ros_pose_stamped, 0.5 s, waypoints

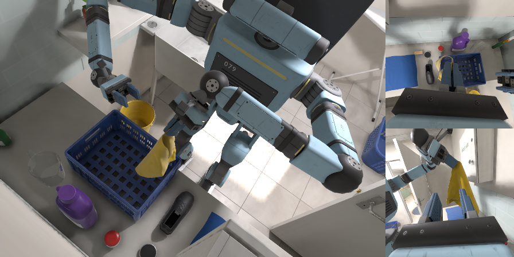R 531 -239 1373, 17 93 34, 98 -18 0, 40. L 587 -41 1461, 68 -18 -71, -26 -97 0, 2. Camera 935 116 2107, -52 -15 -84, -56 80 20
right_pose: {position: {x: 0.5312, y: -0.2395, z: 1.3732}, orientation: {x: -0.440, y: -0.369, z: -0.628, w: 0.525}}
right_gripper: {position: 0.0404}
left_pose: {position: {x: 0.5871, y: -0.0414, z: 1.4609}, orientation: {x: 0.916, y: -0.121, z: 0.380, w: 0.048}}
left_gripper: {position: 0.0019}

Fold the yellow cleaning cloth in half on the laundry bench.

right_pose: {position: {x: 0.5341, y: -0.2193, z: 1.3564}, orientation: {x: -0.444, y: -0.370, z: -0.629, w: 0.521}}
right_gripper: {position: 0.0304}
left_pose: {position: {x: 0.5886, y: -0.0387, z: 1.4609}, orientation: {x: 0.921, y: -0.068, z: 0.382, w: 0.027}}
left_gripper: {position: 0.0000}
